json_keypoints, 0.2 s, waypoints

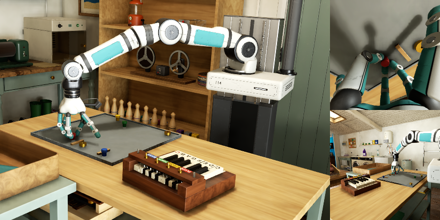R 610 -475 831, 0 1 -100, 96 -27 0, 20, tips 0 -18 147, 112 -37 129, 11 14 147, -10 14 147, -113 -37 129. Base. Camera 1789 517 1358, -86 -43 -26, -46 88 5
{"arm": {"points": [610.4, -476.0, 950.5, 591.3, -469.8, 830.6, 629.4, -480.7, 830.5], "thumb": [0.0, -18.0, 146.6], "index": [112.3, -36.7, 129.1], "middle": [10.6, 14.5, 147.1], "ring": [-10.4, 14.2, 147.1], "little": [-112.9, -36.6, 128.8]}, "base": [0.0, 0.0, 0.000]}

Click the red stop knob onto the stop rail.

{"arm": {"points": [611.9, -475.6, 951.1, 599.0, -471.6, 831.3, 621.3, -478.0, 830.9], "thumb": [0.0, -17.0, 145.6], "index": [112.6, -36.9, 128.8], "middle": [9.6, 13.5, 146.1], "ring": [-8.9, 12.4, 146.9], "little": [-113.5, -36.7, 128.3]}, "base": [-0.1, -0.8, 0.000]}
